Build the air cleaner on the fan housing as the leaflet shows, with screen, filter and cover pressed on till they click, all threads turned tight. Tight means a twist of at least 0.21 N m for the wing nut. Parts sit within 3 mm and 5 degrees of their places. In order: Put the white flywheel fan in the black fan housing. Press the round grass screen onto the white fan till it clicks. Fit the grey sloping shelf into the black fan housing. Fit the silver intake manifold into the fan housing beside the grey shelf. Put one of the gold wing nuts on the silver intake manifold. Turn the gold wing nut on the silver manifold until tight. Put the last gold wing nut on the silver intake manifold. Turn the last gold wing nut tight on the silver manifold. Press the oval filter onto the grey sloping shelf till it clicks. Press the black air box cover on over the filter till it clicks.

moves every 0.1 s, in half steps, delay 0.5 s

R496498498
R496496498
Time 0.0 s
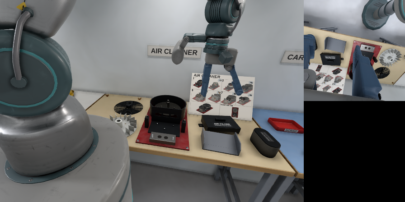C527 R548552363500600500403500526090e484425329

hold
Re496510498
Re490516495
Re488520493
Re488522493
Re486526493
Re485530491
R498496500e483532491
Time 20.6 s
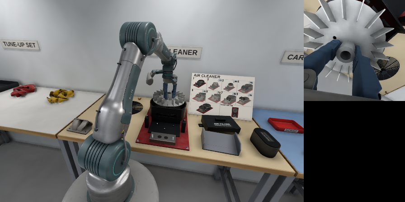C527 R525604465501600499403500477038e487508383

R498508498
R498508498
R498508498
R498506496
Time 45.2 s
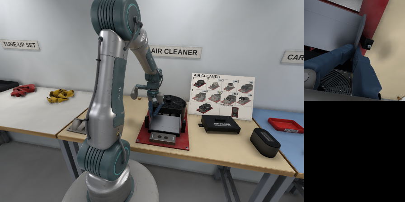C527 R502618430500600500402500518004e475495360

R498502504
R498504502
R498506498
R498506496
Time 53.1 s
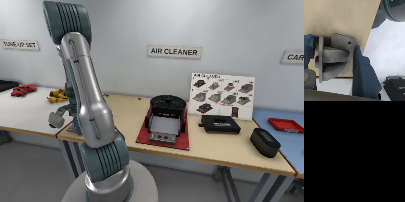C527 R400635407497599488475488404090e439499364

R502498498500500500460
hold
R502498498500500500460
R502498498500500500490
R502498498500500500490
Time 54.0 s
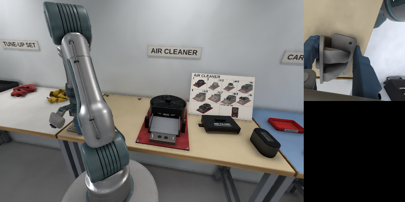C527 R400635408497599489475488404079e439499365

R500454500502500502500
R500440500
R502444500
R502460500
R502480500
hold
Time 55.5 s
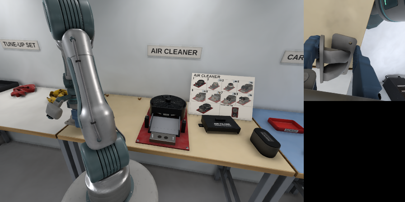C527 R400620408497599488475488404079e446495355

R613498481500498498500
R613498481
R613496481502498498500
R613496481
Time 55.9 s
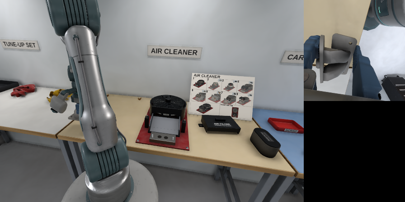C527 R414613405496599489476488404079e456491345

R613496481502498498500
R613498481
R613498481500496498500
R611496481
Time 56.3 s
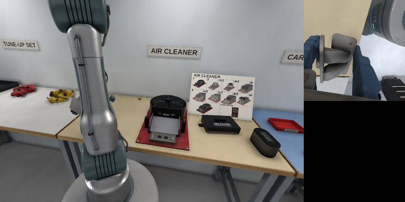C527 R438613401496599488477488404079e462490335

R613496481
R613498481502498496500
R613498481
R613498481500498498500
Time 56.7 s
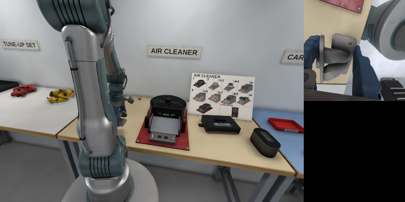C527 R462613397495599489478488403079e463490329

R613496483500498498500
R613496483
R611498481
R601510482500498498500
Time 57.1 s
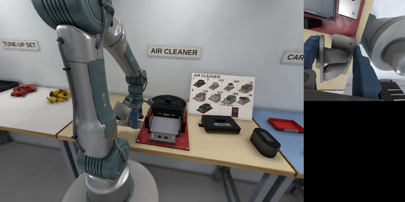C527 R485613393496599489479489403079e463490330

R585522485
R551532491502498498500
R520532495502498498500
R502520498
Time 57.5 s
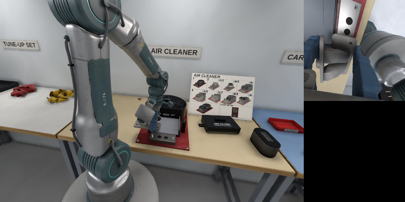C527 R509613389496599489480488403079e468490337

hold
hold
hold
hold
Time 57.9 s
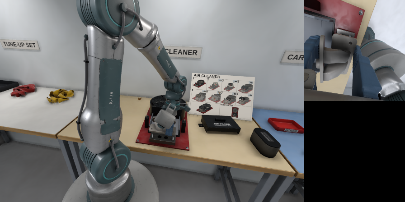C527 R523618386496599489481489402079e476492343

hold
R496496498
hold
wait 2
R500498500
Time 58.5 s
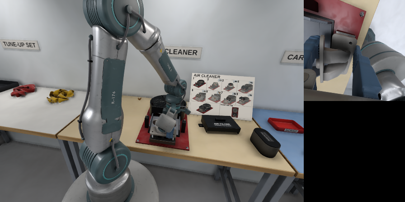C527 R524620387497599489481489402079e476492344

R500500500
R500502500
R500504498
R500506498
R498506498
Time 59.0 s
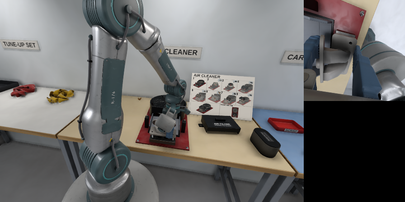C527 R523620387497599489481489402079e476492344

R498506498
R498506498
R500506498
R500506498
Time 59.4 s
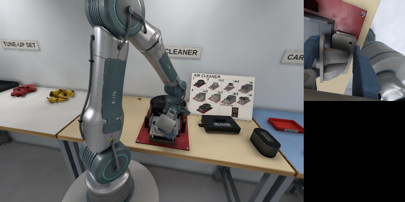C527 R524622387497599489481489402079e478492345

R498506498
R498506498
R498506498
R498508498
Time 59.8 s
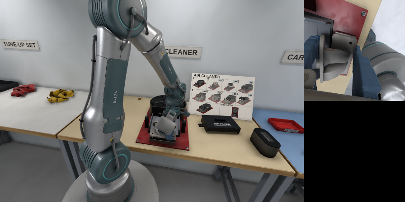C527 R524624387497599489481489402079e478493346

R498508498
R498506498
R498496498
hold
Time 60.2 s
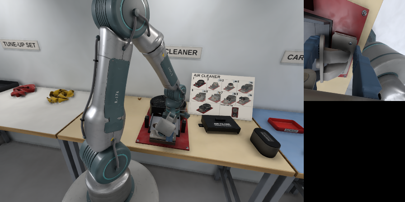C527 R524626387497599489481489402079e480493348

hold
hold
hold
hold
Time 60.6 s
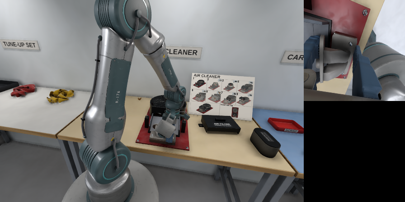C527 R524628387497599489481489402079e481493348

R500498498500500500511
hold
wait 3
R498498496
R496498494
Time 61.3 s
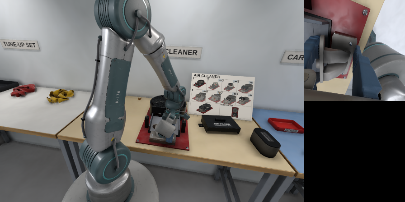C527 R524628387496599489481488402084e481493348

hold
R498498496
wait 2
R500480496
R498462496502502500460
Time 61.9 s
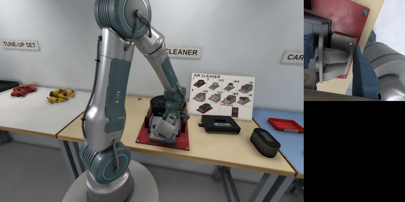C527 R523628386496599489481489402090e481493348

R498438496502502500460
R498422500500500500460
R496408504500498500470
R486406505498496500500
R466422530502488496500
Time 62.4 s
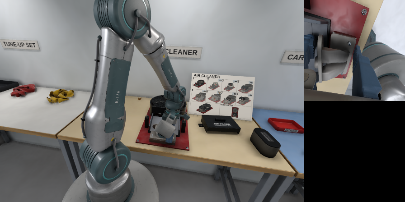C527 R524625386496599489481489402090e478492346

R448452563504478494500
R437480582506472492500
R433494588506470492500
R431498588506470492500
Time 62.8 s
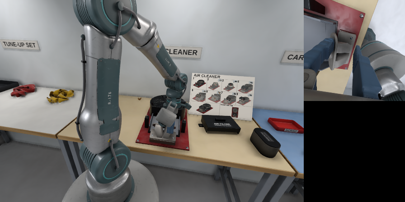C527 R523611387497599490482490402050e472491339

R431500588508470492500
R431500588508470492500
R431498588508470492500
R431500588508470492500
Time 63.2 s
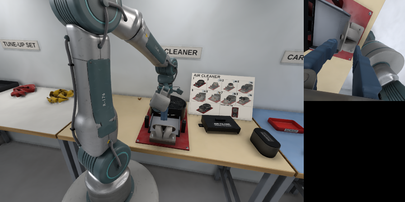C527 R513600400504600493497493400046e466490335

R431500588510470493500
R429500588510470493500
R429498588508470492500
R429500590508470492500
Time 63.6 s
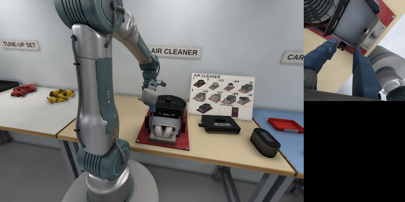C527 R499600419511599499518497402046e466491342

R429500590508468492500
R429500588508468492500
R429498588508470492500
R431498590508470492500
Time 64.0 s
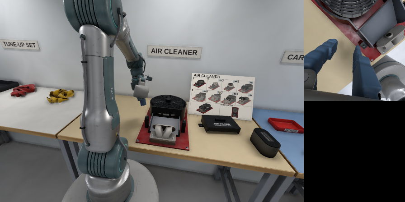C527 R485600438517598507539500408046e465492351

R431500590508470492500
R431500588509470490500
R429498588511470491500
R429498588510470493500
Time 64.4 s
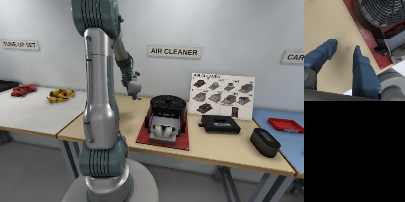C527 R470600457521597515558501418046e461496363

R429498588508470492500
R429500588508470492500
R429500588508468492500
R431498588509468490500
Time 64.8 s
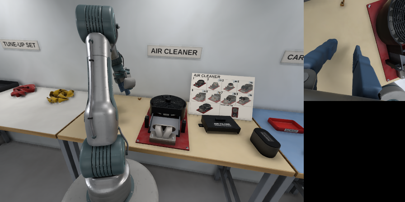C527 R458600474523595523572500431046e456500373

R431498588509470490500
R429498588510470493500
R429498588510470493500
R429498588508470492500
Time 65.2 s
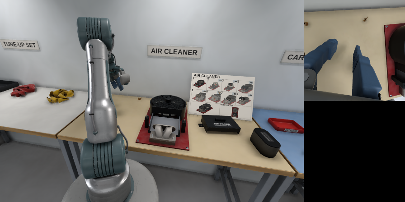C527 R441599495522591534586498450046e448509388

R431504586508470492500
R437520580508472492500
R444536569508476492500
R459552552506482496500
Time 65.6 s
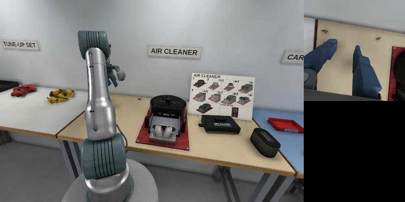C527 R427599514520588543595494470046e441520399

R474560533506488498500
R489566515504492498500
R494568504
R498558500
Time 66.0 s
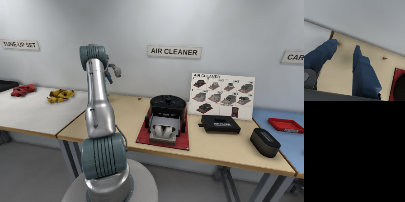C527 R413602531516585550599488489046e434536411

R500544498
R502522498
hold
hold
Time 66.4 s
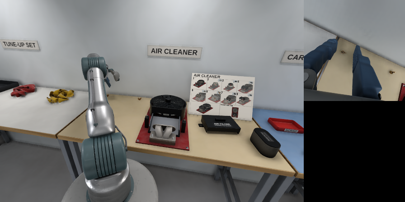C527 R408615538514583553599486496046e432545415

hold
hold
hold
R502498496
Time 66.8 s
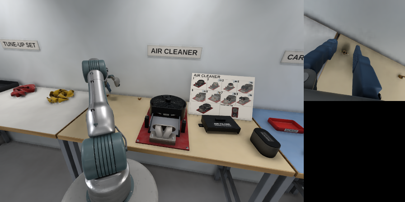C527 R408623538513583554599486497046e431547416

hold
R502496496
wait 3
R498512498502508500500
R494526500502516500500
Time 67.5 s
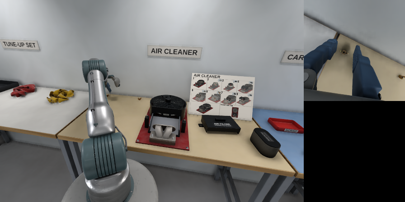C527 R408623538513583554599486497046e431546416

R494538500
R498536500
R500522498
R496508498
hold
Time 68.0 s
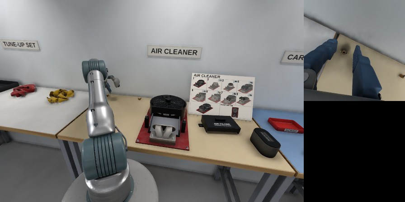C527 R407626538516583554599486491046e430549417

R498498496500502500500
R500496498500502500460
R500496498500500500460
R502498498500500500460
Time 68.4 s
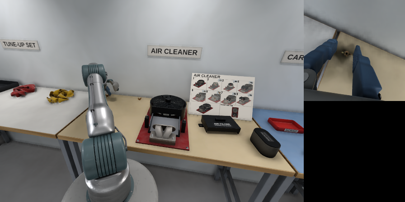C527 R406631538517583553599486490046e429552418

R502498496500500500490
R502498496500500500490
R502498496500500500490
R502496498
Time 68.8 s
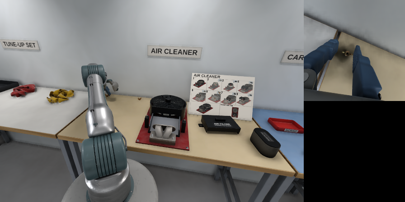C527 R406631538518583553598486489034e428553418

R502486498
R502474498
R500454498
R500442498
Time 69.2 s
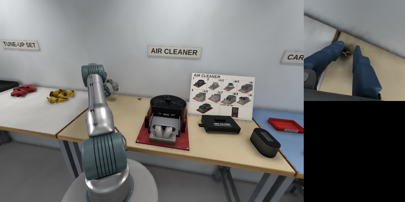C527 R406631538518583553598486489029e428553418

R500446496
R502464496
R502482498
hold
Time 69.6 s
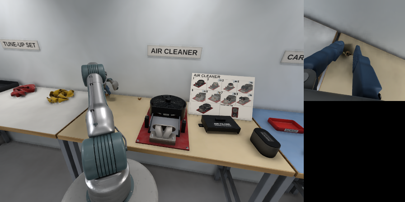C527 R406628538518583553598486489029e429552418

hold
R500480498
R502458496
R511430485500506500500
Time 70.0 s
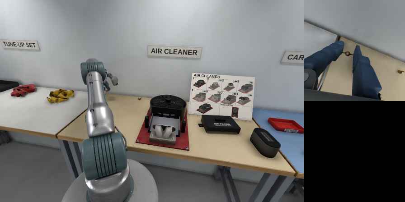C527 R406619538518583553598486489029e429549416

R524418471500512500500
R545434447500526500500
R565462426500538500500
R575484412500544500500
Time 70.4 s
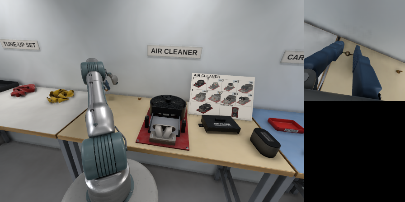C527 R406615538518583553598486489029e429548416

R578494408498544498500
R578498408498546498500
R577500410498546498500
R578498408498546500500
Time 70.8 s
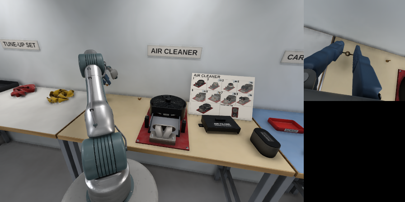C527 R414603529526583550595487472029e432534409

R578498408498546500500
R578498408498546500500
R576500408498546498500
R576498408498548498500
